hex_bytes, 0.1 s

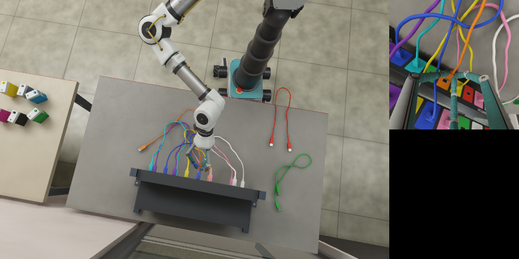R 26 1134 60, -5 78 -62, 99 -1 -10, 7, tips 0 -20 198, 5 2 198, -4 2 197. Base. Camera 1218, 0 98 20, 100 0 0

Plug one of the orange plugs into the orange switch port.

7E17F78177EF80180EF4E800800800800800800800800800800800800
